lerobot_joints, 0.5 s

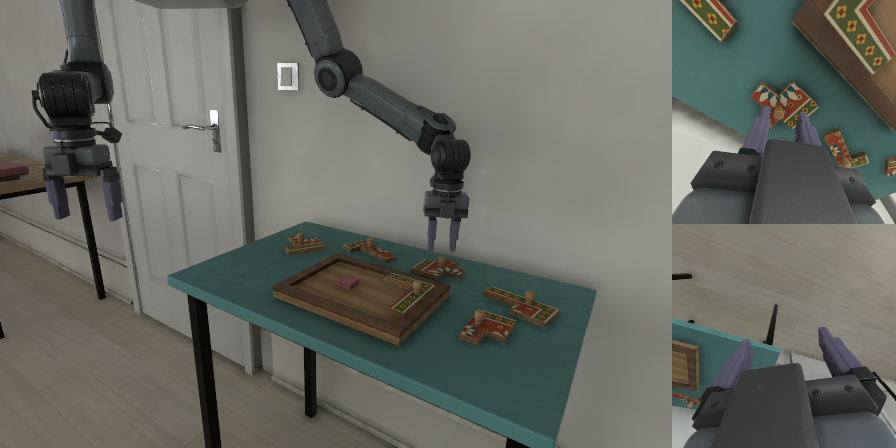R joints 0 0 -27 92 -5 -92 32, 387 -59 205, 0 0 -100, 0 -100 0, 94. L joints -12 17 60 58 -41 -60 -25, 142 629 76, 0 -1 -100, -4 -100 1, 38. Torso joints 669. Base. Camera 1090 467 434, -94 -9 -32, -9 100 0
{"right_j1.pos": 0.0, "right_j2.pos": -0.2, "right_j3.pos": -27.1, "right_j4.pos": 91.9, "right_j5.pos": -5.3, "right_j6.pos": -92.0, "right_j7.pos": 32.3, "right_grip.pos": 100, "left_j1.pos": -11.6, "left_j2.pos": 16.6, "left_j3.pos": 59.7, "left_j4.pos": 58.0, "left_j5.pos": -40.6, "left_j6.pos": -60.5, "left_j7.pos": -24.7, "left_grip.pos": 41, "t1.pos": 668.6, "forward.pos": 0.0, "left.pos": 0.0, "turn_left.pos": 0.0}

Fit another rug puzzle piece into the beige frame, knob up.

{"right_j1.pos": 0.0, "right_j2.pos": -0.2, "right_j3.pos": -27.1, "right_j4.pos": 91.9, "right_j5.pos": -5.2, "right_j6.pos": -92.0, "right_j7.pos": 32.4, "right_grip.pos": 100, "left_j1.pos": -11.7, "left_j2.pos": 17.8, "left_j3.pos": 59.5, "left_j4.pos": 53.1, "left_j5.pos": -36.8, "left_j6.pos": -56.9, "left_j7.pos": -25.0, "left_grip.pos": 41, "t1.pos": 668.6, "forward.pos": 0.0, "left.pos": 0.0, "turn_left.pos": 0.0}
